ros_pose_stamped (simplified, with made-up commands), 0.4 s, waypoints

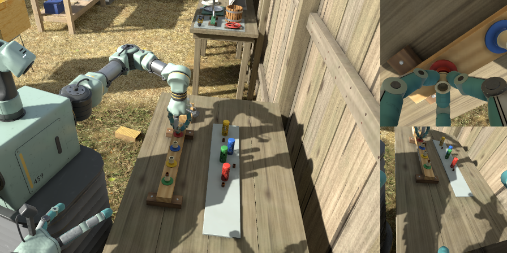R 362 -163 281, 15 92 -35, 97 -20 -12, 142, tips 0 -82 147, 71 41 147, -71 41 147. L 291 496 82, 1 0 -100, 19 -98 0, 12, tips 0 13 145, 12 -7 146, -12 -8 146. Base. Camera 711 -477 877, -29 75 -59, 92 38 4
right_pose: {position: {x: 0.3619, y: -0.1627, z: 0.2805}, orientation: {x: -0.658, y: -0.492, z: -0.411, w: 0.395}}
right_gripper: {position: 0.1421}
right_thumb: {thumb_x: 0.0000, thumb_y: -0.0818, thumb_z: 0.1467}
right_index: {index_x: 0.0707, index_y: 0.0408, index_z: 0.1467}
right_middle: {middle_x: -0.0707, middle_y: 0.0408, middle_z: 0.1467}
left_pose: {position: {x: 0.2910, y: 0.4961, z: 0.0819}, orientation: {x: 0.995, y: 0.096, z: 0.003, w: 0.000}}
left_gripper: {position: 0.0117}
left_thumb: {thumb_x: 0.0000, thumb_y: 0.0125, thumb_z: 0.1455}
left_index: {index_x: 0.0123, index_y: -0.0070, index_z: 0.1457}
left_middle: {middle_x: -0.0125, middle_y: -0.0079, middle_z: 0.1457}
base: {forward: 0.0000, left: 0.0000, turn_left: 0.000}

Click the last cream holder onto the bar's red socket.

right_pose: {position: {x: 0.3620, y: -0.1631, z: 0.2803}, orientation: {x: -0.658, y: -0.492, z: -0.411, w: 0.396}}
left_pose: {position: {x: 0.2907, y: 0.4954, z: 0.0668}, orientation: {x: 0.995, y: 0.096, z: 0.001, w: 0.000}}
left_gripper: {position: 0.0084}
left_thumb: {thumb_x: 0.0000, thumb_y: -0.0072, thumb_z: 0.1336}
left_index: {index_x: -0.0123, index_y: 0.0074, index_z: 0.1276}
left_middle: {middle_x: 0.0124, middle_y: 0.0082, middle_z: 0.1268}
base: {forward: 0.0000, left: -0.0001, turn_left: 0.000}
